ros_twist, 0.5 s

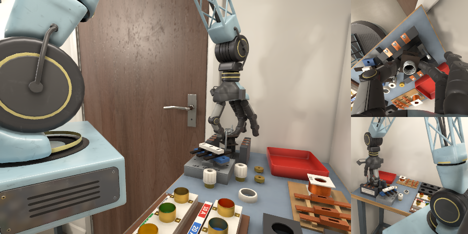R 600 59 98, 2 0 -100, 99 -15 2, 42, tips 0 -34 176, 30 95 176, 0 31 178, -30 94 176. Camera 88 -397 264, 53 83 -17, 84 -54 0

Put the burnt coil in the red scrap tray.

twist: {linear: {x: 0.005, y: -0.010, z: 0.068}, angular: {x: 0.00, y: -0.01, z: 0.05}}
gripper: {position: 0.027}
thumb: {thumb_x: 0.000, thumb_y: 0.000, thumb_z: 0.000}
index: {index_x: 0.000, index_y: 0.000, index_z: 0.000}
middle: {middle_x: 0.000, middle_y: 0.000, middle_z: 0.000}
ring: {ring_x: 0.000, ring_y: 0.000, ring_z: 0.000}
